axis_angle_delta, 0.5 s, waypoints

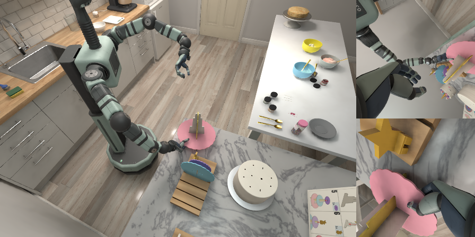R 552 -372 53, 74 67 -4, 4 -10 -99, 0, tips 13 32 104, 17 43 106, 3 43 104, -11 41 102. L 555 -113 358, 45 -81 -38, 89 40 19, 19, tips 13 -23 105, 18 -55 105, 4 -55 105, -11 -56 102. Base. Camera 502 -957 1024, 0 62 -79, 100 -4 -3

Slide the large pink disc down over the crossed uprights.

right position: 0.0 0.0 -1.3; rotation: -0.67 0.74 0.00 8.1; thumb: 0.3 3.1 -1.7; index: -0.2 -2.2 -1.2; middle: 0.0 -0.3 -0.2; ring: 0.1 -0.4 -0.2
left position: 0.0 0.0 0.0; gripper: 2.0; thumb: 0.0 0.0 0.0; index: 0.0 0.0 0.0; middle: 0.0 0.0 0.0; ring: 0.0 -0.1 0.0
base: 0.0 0.0 0.0
